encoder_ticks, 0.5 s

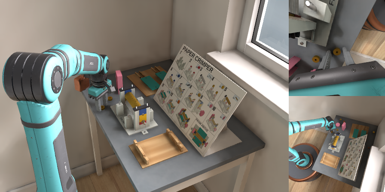R joints -39 -1 122 0 58 -66, 475 332 20, 0 0 -100, -97 -26 0, 37. Camera -136 -617 903, 54 59 -60, 73 -68 0
1607,2040,3441,2047,2710,1294,37

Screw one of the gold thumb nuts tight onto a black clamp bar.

1607,2043,3443,2047,2705,1294,0
